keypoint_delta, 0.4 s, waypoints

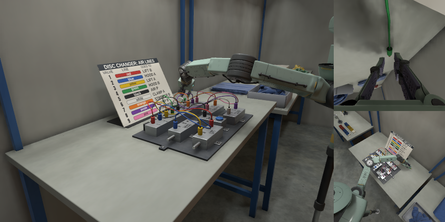R 110 314 1304, 4 71 70, -85 -34 39, 24. Base. Camera 362, -1 31 95, 100 2 0

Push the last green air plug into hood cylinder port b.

R487531499507489511507489510 B500500500
